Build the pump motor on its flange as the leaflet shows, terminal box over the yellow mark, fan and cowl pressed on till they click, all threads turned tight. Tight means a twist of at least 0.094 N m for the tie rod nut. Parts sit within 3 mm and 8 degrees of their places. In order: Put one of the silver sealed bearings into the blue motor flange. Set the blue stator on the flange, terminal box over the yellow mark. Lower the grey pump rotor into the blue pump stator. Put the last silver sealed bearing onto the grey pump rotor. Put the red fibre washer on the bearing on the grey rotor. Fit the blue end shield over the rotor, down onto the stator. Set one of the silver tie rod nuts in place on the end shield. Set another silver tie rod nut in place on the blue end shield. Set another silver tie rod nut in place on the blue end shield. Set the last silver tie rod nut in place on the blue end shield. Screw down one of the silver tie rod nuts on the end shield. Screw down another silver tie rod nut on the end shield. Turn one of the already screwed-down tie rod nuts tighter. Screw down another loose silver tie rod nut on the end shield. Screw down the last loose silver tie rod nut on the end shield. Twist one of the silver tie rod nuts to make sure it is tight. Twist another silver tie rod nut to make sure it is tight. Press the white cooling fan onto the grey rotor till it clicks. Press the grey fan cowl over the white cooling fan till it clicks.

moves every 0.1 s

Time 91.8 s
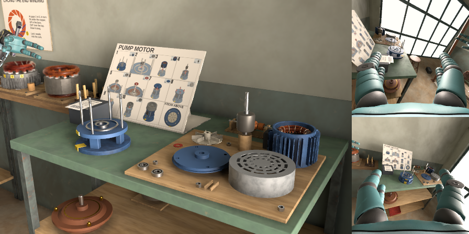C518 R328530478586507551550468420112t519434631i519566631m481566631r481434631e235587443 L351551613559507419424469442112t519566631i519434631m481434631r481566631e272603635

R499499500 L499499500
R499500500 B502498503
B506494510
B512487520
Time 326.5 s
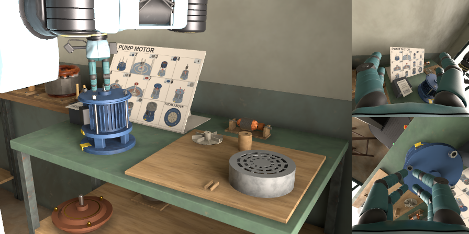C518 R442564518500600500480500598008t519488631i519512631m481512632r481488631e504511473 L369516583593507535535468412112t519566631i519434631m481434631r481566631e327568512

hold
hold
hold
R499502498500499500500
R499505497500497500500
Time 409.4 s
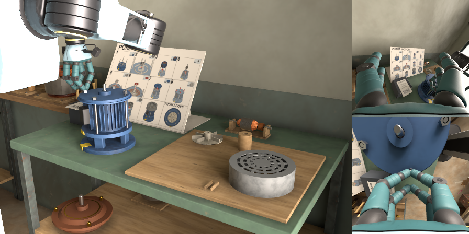C518 R422570540501600500452500412000t519494629i519507629m481505630r481495630e478525490 L369516583593507535535469412112t519566631i519434631m481434631r481566631e327568512

R497506498500501501500
hold
hold
R499506500500512502500
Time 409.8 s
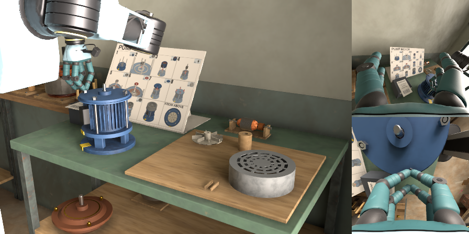C518 R422570540502600500451501413000t519494629i519507629m481505630r481495630e478525491 L369516583593507535535469412112t519566631i519434631m481434631r481566631e327568512

R500506501500524502500
R501506502500533502500
R501506502501533501500
R500506501501523501500
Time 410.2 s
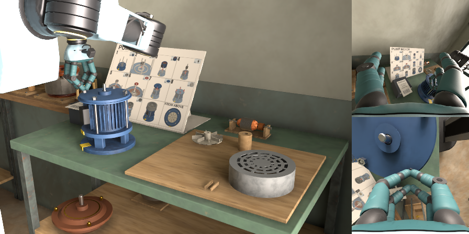C518 R423570541501600500424500435000t519494629i519507629m481505630r481495630e478526490 L369516583593507535535469412112t519566631i519434631m481434631r481566631e326568512

R499506500501512501500
hold
hold
R498506499500501501500
hold
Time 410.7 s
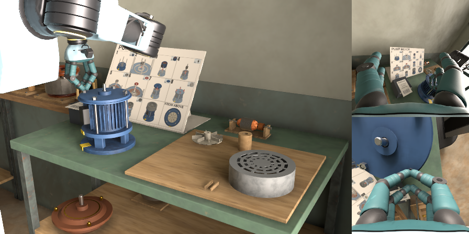C518 R423570541501600499420501439000t519494629i519507629m481505630r481495630e478526490 L369516583593507535535469412112t519566631i519434631m481434631r481566631e327568512

hold
R499506500501512501500
R501506501501524501500
R503506501501532501500
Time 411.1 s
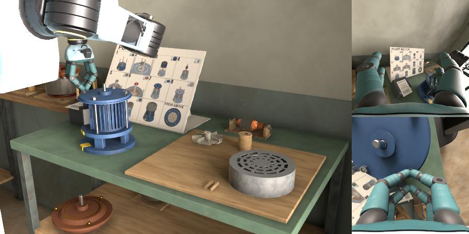C518 R423570542501600499414501449000t519494629i519507629m481505630r481495630e477527490 L369516583593507535535469412112t519566631i519434631m481434631r481566631e327568512

R503506501501533502500
R502506500501524501500
hold
hold
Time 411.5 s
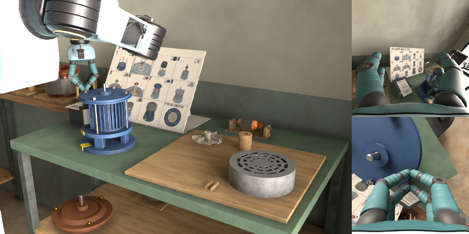C518 R425570542501600499403501476000t519494629i519507629m481505630r481495630e478528490 L369516583593507535535469412112t519566631i519434631m481434631r481566631e326568512

hold
hold
R500506499501512501500e504500498
R502506499501524501500e505499498
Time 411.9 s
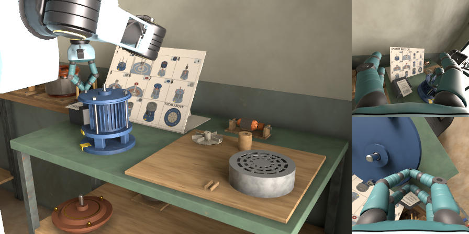C518 R425570542501600499402501480000t519494629i519507629m481505630r481495630e478528490 L369516583593507535535469412112t519566631i519434631m481434631r481566631e327568512

R504506499501533501500e506501497
R504506499501533501500
R502506499501524501500
hold
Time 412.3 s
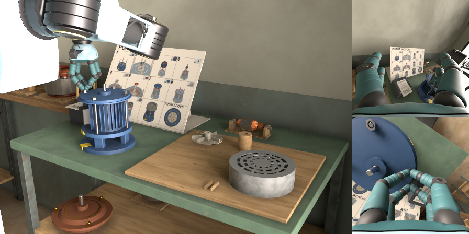C518 R426570542500600499401500515000t519494629i519507629m481505630r481495630e479527489 L369516583593507535535469412112t519566631i519434631m481434631r481566631e326568513

hold
hold
R499506499501501500500
R499506499501504500500
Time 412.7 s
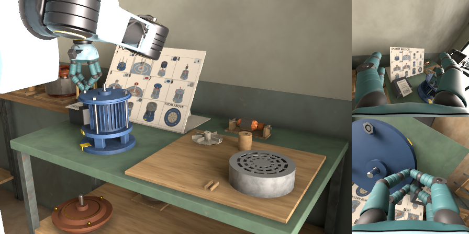C518 R427570542500600499402500518000t519494629i519507629m481505630r481495630e479527489 L369516583593507535535469412112t519566631i519434631m481434631r481566631e326568513

R502506498501519500500
R504506497501533500500
R503506497501530500500
R502506498501518500500
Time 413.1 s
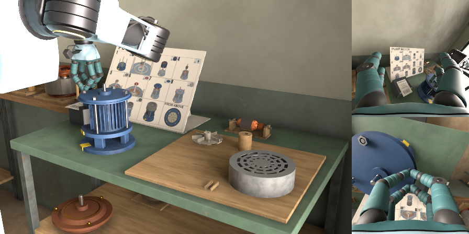C518 R428570542500600499410500544000t518494629i519507629m481505630r481495630e480529488 L369516583593507535535469412112t519566631i519434631m481434631r481566631e326568513

hold
hold
hold
R499503499501499500500i500469479
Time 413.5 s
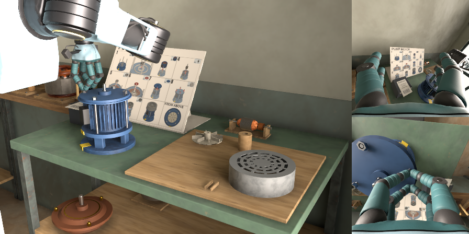C518 R428570542500600499413500549000t518494629i519507629m481505630r481495630e480529488 L369516583593507535535469412112t519566631i519434631m481434631r481566631e326568513

R499500500501496500500t500516492i500476486m500476484r500524484
R498498500501492500500t500504498i500491496m500492495r500508495
R497496500501486500500t500496502i500503502m500505501r500495501
R496495500501477500500t500495502i500506502m500506501r500494501
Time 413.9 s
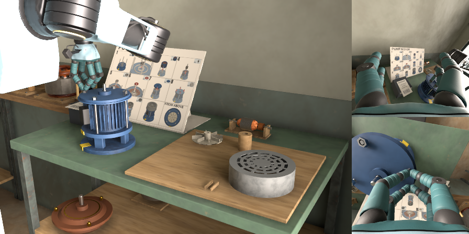C518 R427570542499600500409500541000t518492630i519506629m481506630r481494630e480529488 L369516583593507535535468412112t519566631i519434631m481434631r481566631e326568513

R495495500500467500500i500506502
R493498499500454500500m500503501
R491499499500444500500
R490499497500438500500
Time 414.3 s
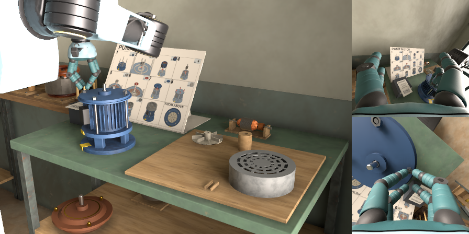C518 R425569542500600500400500492007t518489631i519511631m481511631r481489631e479525490 L369516583593507535535468412112t519566631i519434631m481434631r481566631e326568513

R491499495500436500500
R492499493500435500500
R493500492500435500500
R494500490500435500500
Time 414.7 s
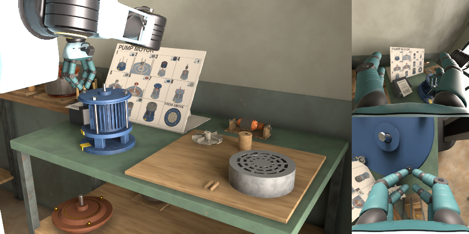C518 R422569541500600500435500424007t518489631i519512631m481511631r481489631e479522491 L369516583593507535535468412112t519566631i519434631m481434631r481566631e326568513

R496502489500436500500
R498502490500443501500
R500503491500453501500e504501498
R500502494500470500500
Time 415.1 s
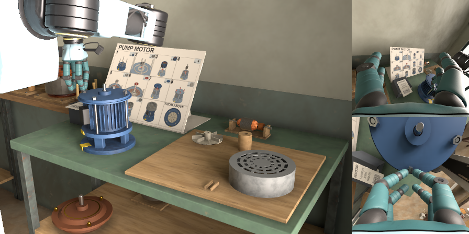C518 R421569538500600500499500400007t518489631i519512631m481511631r481489631e480521490 L369516583593507535535468412112t519566631i519434631m481434631r481566631e326568513

hold
R500500498500496500500
hold
hold
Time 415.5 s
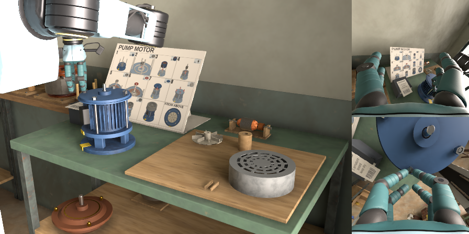C518 R420570537500600500512500401007t519489631i519512631m481511631r481489631e481521490 L369516583593507535535468412112t519566631i519434631m481434631r481566631e326568513

R500501499500503500500t500505500i500496500m500495500r500505500
R500503500500507500500i500495500
R500504501500514500500t500500499m500495500r500505500
R500504501500519500500t500502499i500498499m500499499r500501499
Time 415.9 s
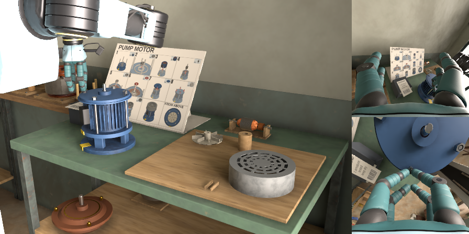C518 R420570538500600500504500400003t518490632i519510631m481507631r481493631e480521490 L369516583593507535535468412112t519566631i519434631m481434631r481566631e326568513

R501504501500516500500t500507497i500492496m500492496r500507496
hold
Ri500492497
R501504498t500505498i500493497m500492496r500508496
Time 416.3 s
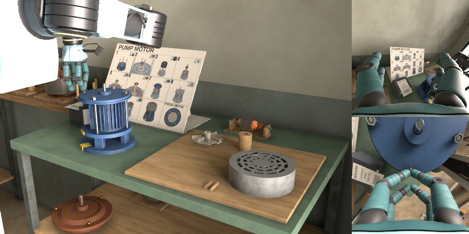C518 R420570538501600500491500400000t518493630i519507629m481506630r481494630e480522491 L369516583593507535535468412112t519566631i519434631m481434631r481566631e326568513

Rt500506498i500492497m500491496r500509496
R501504498500502501500t500507497i500491496m500490495r500510495
R501505500500512501500t500508497i500489496m500489495r500511495
R502506502500523501500t500509497i500488495m500487494r500512494
R503507503500531500500t500510496i500487494m500486493r500513493
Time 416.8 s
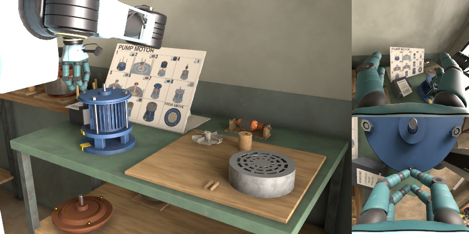C518 R420570539500600500475500403000t518493630i519507630m481505630r481494630e479522491 L369516583593507535535469412112t519566631i519434631m481434631r481566631e326568513

R503507503500533500500i500486493m500485492r500515492
R503507501500524501500t501512495i500485493m500484492r500516492
R502507500500513501500t502512494i500483491m500483490r500517491
R502507498t502513494m500482490
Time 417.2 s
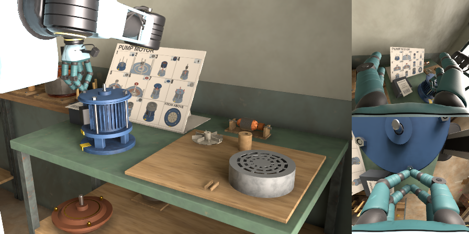C518 R421570540501600500452500412000t517493630i519506629m481505630r481495630e479522491 L369516583593507535535468412112t519566631i519434631m481434631r481566631e326568513

Rt502514493i500481490m500481489r500519489
Ri500480489m500480488r500520488
R503507498500504501500t501516492i500479488m500479487r500521487
R504506499500517501500i500478488m500478487r500522487
R505506501500530501500t502517491i500477486m500477485r500523486
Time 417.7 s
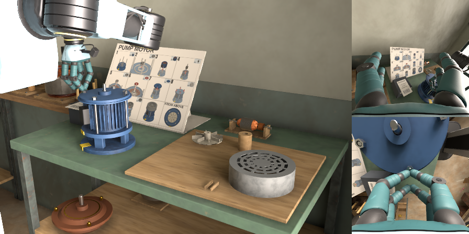C518 R421570541501600500447500415000t517493630i519506629m481505630r481495630e479523491 L369516583593507535535468412112t519566631i519434631m481434631r481566631e326568513

R505506501500528501500t502518491i500476486m500476485r500524485
Rt502519490i500476485m500475484r500525484
Ri500476485m500474483
R503506496500502500500t502520489i500475484m500473482r500527482
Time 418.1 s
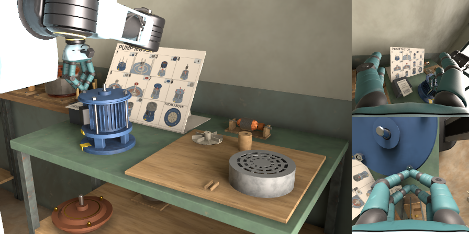C518 R421570542500600500428500430000t516493630i519505629m481505630r481495629e478523491 L369516583593507535535468412112t519566631i519434631m481434631r481566631e326568513

Rt502521488i500474483m500472481r500528481
Ri500473482m500471480r500529480
R503506496500504501500t502522487i500472481m500470478r500529479
R505506498500518501500t503523486i500471480r500530478
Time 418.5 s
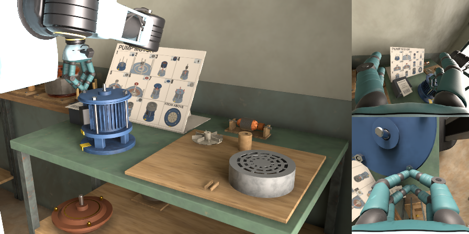C518 R421570542500600500427500431000t516493630i519505628m481505630r481495629e478523491 L369516583593507535535468412112t519566631i519434631m481434631r481566631e326568513

R507506499500531501500i500470479m500469476r500531477
R507506498500529500500
hold
hold
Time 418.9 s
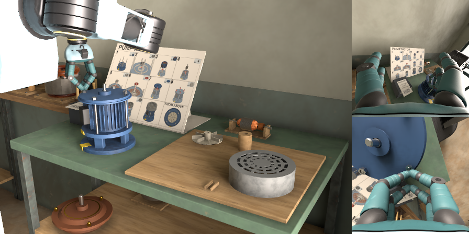C518 R422570543500600500411500455000t516493630i519504628m481505630r481495629e479524490 L369516584593507535535468412112t519566631i519434631m481434631r481566631e326568513

R504505494
hold
Rt503523486m500469476
R504504494t502517490i500478486m500476484r500524484
R504502494t502505498i500494497m500493496r500507496
R504499494t502496501i500506502m500506501r500495501
R503496494t502494502i500507503m500507502r500493502
R503494494t503494502i500507503m500505501
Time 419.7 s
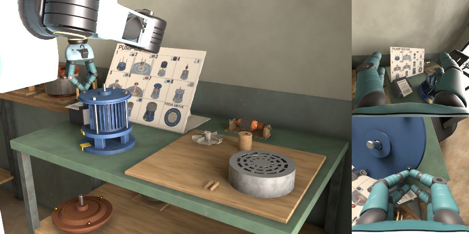C518 R423570542500600500410500456001t517491630i519508630m481509630r481492630e479524490 L369516583593507535535468412112t519566631i519434631m481434631r481566631e326568513

R501493497500501500500t502495502
Rt501499500
R499497501i500501500m500501500
hold
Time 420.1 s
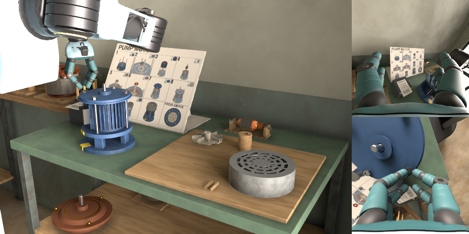C518 R423568542500600500410500456008t519487631i519512631m481512631r481488631e479523490 L369516583593507535535468412112t519566631i519434631m481434631r481566631e326568513

hold
hold
hold
hold
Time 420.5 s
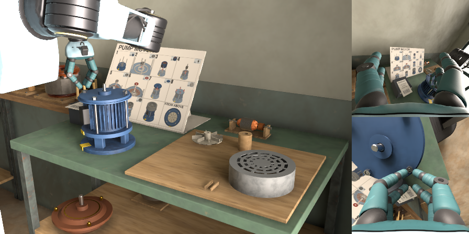C518 R423568542500600500410500456008t519488631i519512631m481512631r481488631e479523491 L369516583593507535535469412112t519566631i519434631m481434631r481566631e326568513

hold
hold
hold
R500501498500493500500
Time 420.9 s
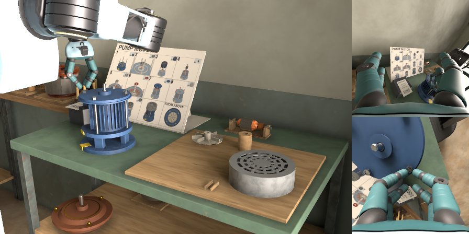C518 R423568542500600500410500456008t519488631i519512631m481512631r481488631e479523491 L369516583593507535535468412112t519566631i519434631m481434631r481566631e326568513

R500503497500486500500
R499504497500481500500
R499504497500481500500
R499503498500487500500
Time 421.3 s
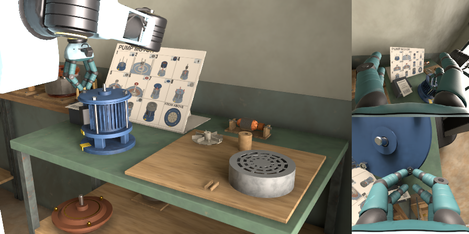C518 R423569542500600500421500438008t519488631i519512631m481512631r481488631e479523491 L369516583593507535535468412112t519566631i519434631m481434631r481566631e326568513

R500501498500493500500
hold
hold
hold
R501501499500503500500t500505500i500495500m500495500r500506500
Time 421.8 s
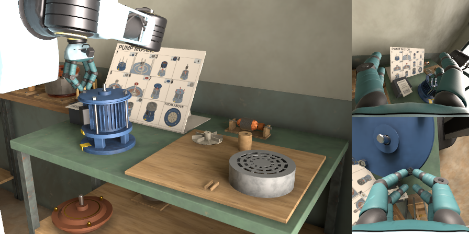C518 R423570542500600500424500435008t519488631i519512631m481512631r481488631e479523491 L369516583593507535535468412112t519566631i519434631m481434631r481566631e326568513

R501502499500507500500
R502504500500514500500t500505500i500495500m500495500r500506500
R503506500501519500500t500499500i500501500m500495500r500504500e499509498
R503506500501516500500t500510495i500485493m500486493r500515492
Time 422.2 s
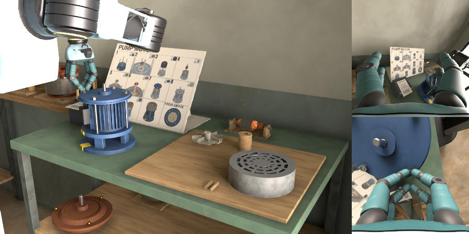C518 R423570542500600500416500446002t519491631i519509631m481508631r481493632e479524490 L369516583593507535535469412112t519566631i519434631m481434631r481566631e326568513

Rt500520489i500471483m500473483r500528482
R501505499t500518492i500474486m500476485r500525484
Rt500516492i500476486m500476485r500525484
Rt500517491i500474485m500475484r500526483
R500506499500501501500t500518491i500473484m500474483r500527482
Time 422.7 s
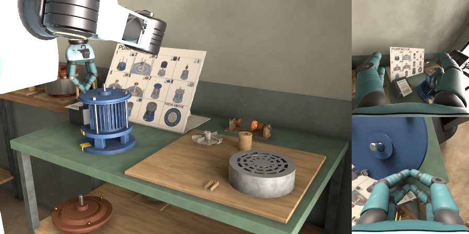C518 R423570542500600500412500453000t518494630i519506630m481505630r481495631e479525490 L369516583593507535535468412112t519566631i519434631m481434631r481566631e326568513

R501506499500507501500t500519490i500472483m500473482r500528481
R502506500500512500500t500519489i500471482m500472481r500529480
R502506500501512500500t500520489i500470481m500471480r500530479
Rt501521488i500469479m500470479r500531478
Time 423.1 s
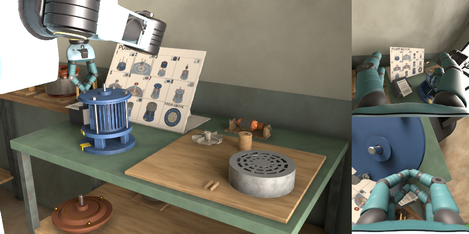C518 R424570542501600499408500461000t518493630i519507630m481505630r481495631e478525490 L369516583593507535535469412112t519566631i519434631m481434631r481566631e326568513

hold
Rt501522487i500467477m500469477r500532476
Rt501523486i500467476m500468476r500533475
hold
R500505499t501517491i500474484m500475484r500525483
R500503499t501505497i500491495m500492495r500508494
R500500499t501496501i500504501m500505501r500494500
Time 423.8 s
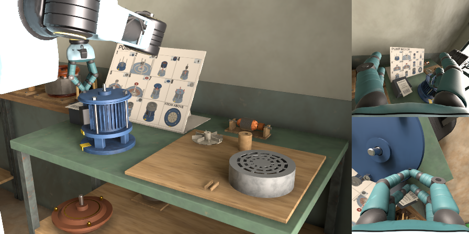C518 R424570542500600499407500463000t518493630i519507630m481506630r481495631e479525490 L369516583593507535535468412112t519566631i519434631m481434631r481566631e326568513

R500497499t501494501i500506501m500507500r500493500
R501494499t501494502i500507502m500506501
R501492498t501495501i500506501
Rt500499500i500502500
